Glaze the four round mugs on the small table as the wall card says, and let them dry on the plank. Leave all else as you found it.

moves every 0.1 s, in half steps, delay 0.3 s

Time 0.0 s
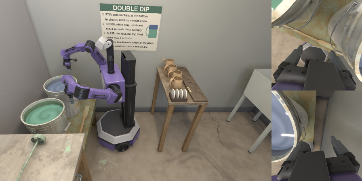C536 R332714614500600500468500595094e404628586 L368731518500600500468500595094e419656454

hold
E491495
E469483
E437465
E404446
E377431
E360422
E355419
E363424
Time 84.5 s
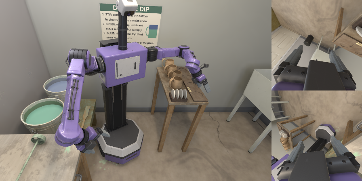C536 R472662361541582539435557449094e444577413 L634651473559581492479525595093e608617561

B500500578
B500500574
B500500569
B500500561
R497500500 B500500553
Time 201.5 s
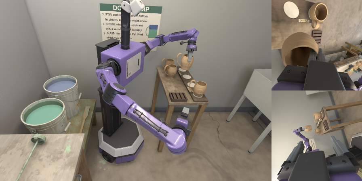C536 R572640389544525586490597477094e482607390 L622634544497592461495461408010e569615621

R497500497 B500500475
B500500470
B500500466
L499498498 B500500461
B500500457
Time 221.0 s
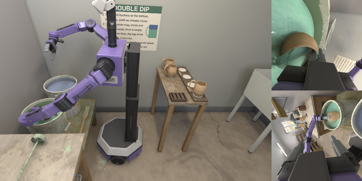C536 R332634540508546411497589546094e405589616 L332713471496538592498408538010e406648417

R502498499 L500452508527500502500
R505496483502500501500 L501454511527500502500
R510492461506502502500 L501454511527500502500
R515488436510502501500 L501456509527500502500
R517484424514504502500 L502458507527500502500
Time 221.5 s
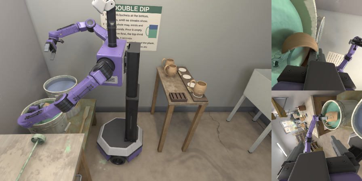C536 R332634540508546411497589546094e405589616 L332704472496520598499402520010e406649418

R514486440 L503468505
R510492467 L501480502510500501500
hold
L501494502504500499500
hold
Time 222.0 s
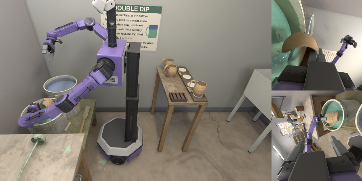C536 R334631528506552415497586552094e405584610 L332696474496503600500400503010e406651419

hold
hold
hold
L503496503504500501500
L505494504
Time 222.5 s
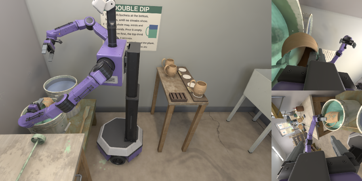C536 R334631527506552415497585552094e405583609 L331695474496501600500400501010e406651419

hold
hold
hold
hold
R506494475506502500500 L501480504510500501500
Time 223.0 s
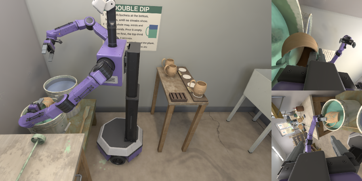C536 R334631527506552415497585552094e405583609 L332695474496500600500400500010e406652419

R511490449510504501500 L501466509518500501500
R514488441510504501500 L501452511525500501500
R512490455 L501448511527500500500
R508494475504500501500 L501446511527500500500
R503496490502500501500 L502446515529500502500
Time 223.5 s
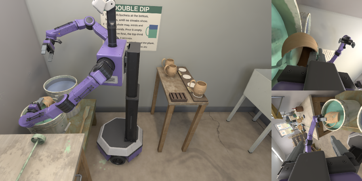C536 R335631524505554416497584554094e405582607 L332693475496496600500400496010e406652419

L502446515529500502500
L503446511527500502500
L502448507527500500500
L501450504527500502500
L501452502527500502500e506516508
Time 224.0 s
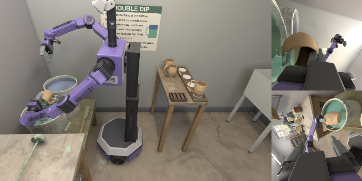C536 R336629517504557418497582557094e405579603 L332683477496477597501403477010e407653420

L500454500527500502500
L503454497529500501500
L502454494529500501500
L504456495529500501500
L501454496527500502500
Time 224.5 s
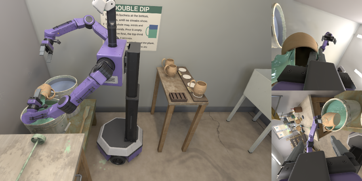C536 R336629517504557418498582557094e405579603 L332673478496460592502408460010e408655421

L504450499529500502500
L510440503531500501500
L517428507533500502500
L522416511533500502500
L527412515533500502500
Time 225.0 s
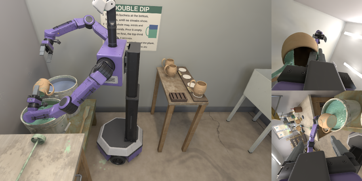C536 R336629517504557418498582557094e405579603 L332664477496443582503418443010e408657422

L526414516533500502500
L521430513527500502500
L516452509518502501500
L510472503510502501500
L506486502506500500500
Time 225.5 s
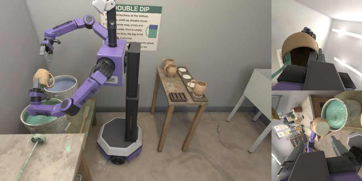C536 R336629517504557418498582557094e405579603 L337646480497424564504436424010e412658418

L502492501
hold
hold
hold
hold
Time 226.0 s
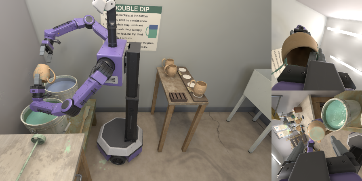C536 R336629517504557418498582557094e405579603 L338641481497420560504440420010e413658417

hold
hold
L500498500
hold
hold
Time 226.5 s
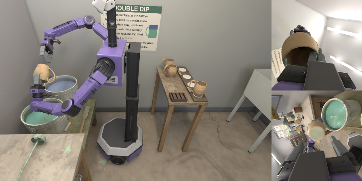C536 R336629517504557418498582557094e405579603 L338641481497420560504440420010e413658417

hold
hold
R502520473500498500500
R501540448499496502500
R501552434
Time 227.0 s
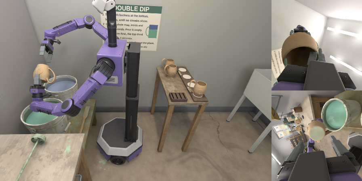C536 R336629517504557418498582557094e405579603 L338641481497420560504440420010e413658417

R502548438499496502500
R502536453
R505526464
hold
R501506490
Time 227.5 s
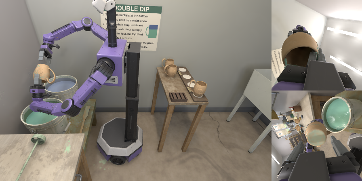C536 R336637508505557418496582557094e401583597 L338641480497420560504440420010e413658417

hold
R501500498500500500460
R502498501500500500460
R501500502500500500460
R501500502500500500490
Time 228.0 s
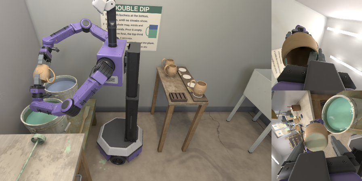C536 R336640503506557418495582557094e400585594 L338641481497420560504440420010e413658417

R501500502500500500490
R502500501500500500490
hold
hold
hold
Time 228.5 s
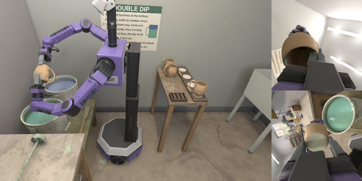C536 R336640503505556418495583556078e400585594 L338641481497420560504440420010e413658417

hold
L501498498502500501534
hold
L502500501
hold
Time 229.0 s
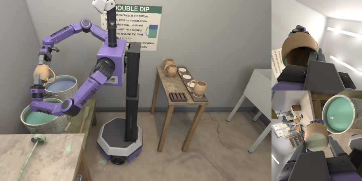C536 R336640503505556418495583556078e400585594 L338641481497420560504440420010e413658417

hold
hold
hold
hold
hold
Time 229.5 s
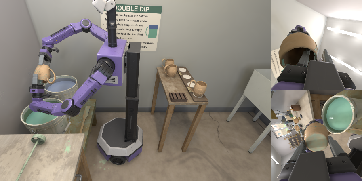C536 R336641503506557418495582557078e400585594 L338641480497420560504440420044e413658417

hold
hold
L503526484498498499500
R501494502500500500500 L504550468
R502484507514502502500 L505568456498496499500
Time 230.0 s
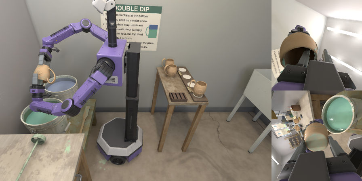C536 R336640503505557418495582557078e400585594 L338641480497420559504440420044e413658417

R503474511530502503500 L505566456500496500500
R502466513543504503500 L507552464500496500500
R504464516547504504500 L505534476
R502470520545504503500 L504518487
R500480527543502503500 L502508494
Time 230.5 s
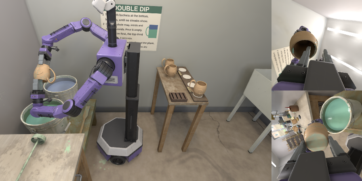C536 R336638505504566425495575566078e403578589 L338652474496420560505440420044e414661419

R495500543539502503500
R491520556535500502500
R488540574530498503500
R486552586527496502500
R485560591525494501500
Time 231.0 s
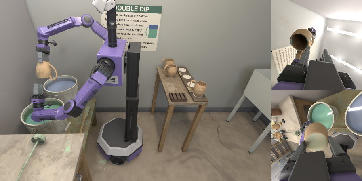C536 R337634509502585448495552585078e407572579 L339655471495420560506440420044e415662420

R486562594525494501500
R486564594527496502500
R486564594526496504500
R487566592524496503500
R487566592525494501500
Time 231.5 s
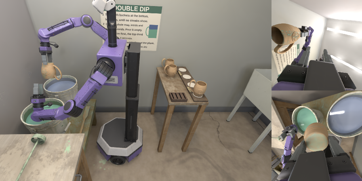C536 R333645526501595467492533594078e407573579 L339655471495420560506440420044e415662420

R487566592525494501500
R487570590527494502500
R490578581522496503500
R492588567518498501500
R494602546512498502500
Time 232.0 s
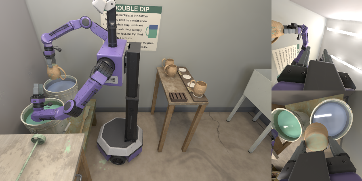C536 R330661548500599488487512598078e404577580 L339655471495420560506440421044e415662420

R496616528508498500500
R498622512 L500500500
R501624502
R502614499
R502602499
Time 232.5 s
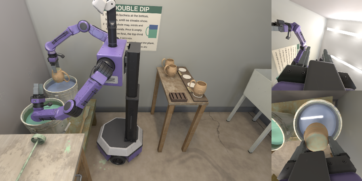C536 R328680559499600499485501599078e399584579 L339655471495420560506440421044e415662420

R502586499
R502572499
R503552497
R501534498
R501520498
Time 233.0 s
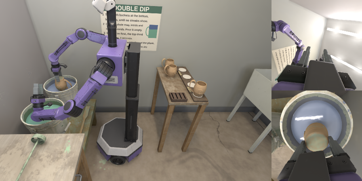C536 R328704560499600500485500599078e393598577 L339655471495420560506440421044e415662420

hold
R502504501
hold
hold
hold
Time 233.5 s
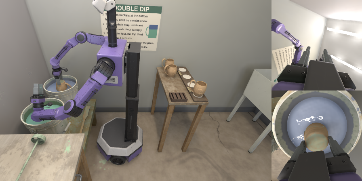C536 R328712560499600499485500599078e392604577 L339655471495420560506440420044e415662420

hold
hold
hold
hold
hold
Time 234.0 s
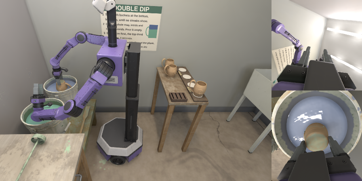C536 R328712560499600499485500599078e392604577 L339655471495420560506440420044e415662420

hold
hold
hold
hold
hold
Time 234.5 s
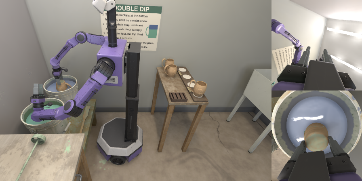C536 R328712560499600499485500599078e392604577 L339655471495420560506440420044e415662420

hold
hold
hold
hold
hold
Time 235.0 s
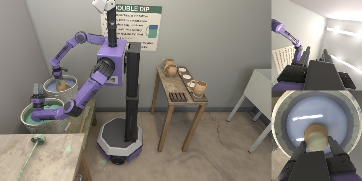C536 R328712560499600499485500599078e392604577 L339655471495420560506440420044e415662420

hold
hold
hold
hold
hold
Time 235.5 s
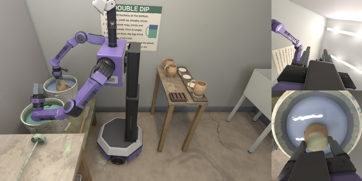C536 R328712560499600499485500599078e392604577 L339655471495420560506440420044e415662420

hold
hold
hold
hold
hold
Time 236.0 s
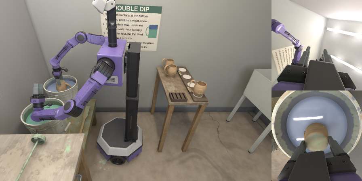C536 R328712560499600499485500599078e392604577 L339655471495420560506440420044e415662420

hold
hold
R500494500
R500462500
R500426500
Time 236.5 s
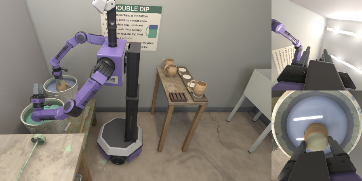C536 R328712560499600499485500599078e392604577 L339655471495420560506440420044e415662420

R498396499502500501500
R500384500
R500380500
R500378500
R500382500498500499500
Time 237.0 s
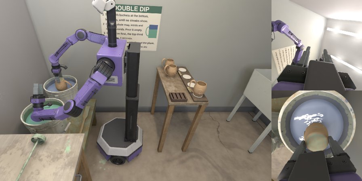C536 R328703560499600500485500599078e394597577 L339655471495420560506440420044e415662420

R499386502494500498500 L501498504
R499396504484500497500 L498496520496498501500
R496408505474500496500 L496492541492498500500
R497422510464502495500 L492490560488498498500
R496434511457500495500 L492488573486498498500
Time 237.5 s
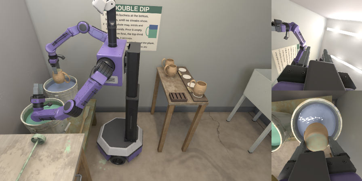C536 R328679560499600499485501599078e400583579 L339655471495420560506440420044e415662420

R496442511454500494500 L491488577485496500500e490494505
R496446511452500494500 L491486579485496500500
R497450510452500494500 L491488577486496498500
R498454508452502494500 L491488577486496498500
R498458506452500494500 L493486577484498497500
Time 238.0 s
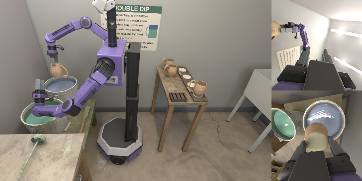C536 R328663562503597474486526596078e403579593 L337653483494425566507434425044e413660420

R498460506452500494500 L491486577484498499500
R499464504452500494500 L491486577484498499500
R499466502452502494500 L491488577485496500500
R499470498452500494500 L491488579486496498500
R499470496452500494500 L491488577486496498500
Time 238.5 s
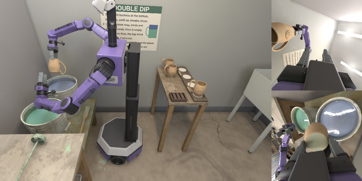C536 R327653563508581442488558580078e403586607 L335650500492433573507426433044e409658422

R500474492450500493500 L492488573486498498500
R501476490450500493500 L492488567486498498500
R502478486452500494500 L495492551488498498500
R502480486456500493500 L498494535
R502484488466500494500 L499496518
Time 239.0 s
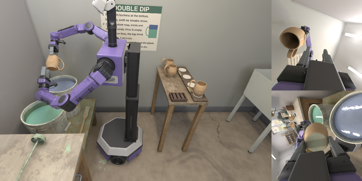C536 R327647563511556418492583555078e402596615 L333648516489440580508420441044e405656426

R502488492478502497500 L500498508
R502492494488502498500
R503496497492500500500
L502498501
hold
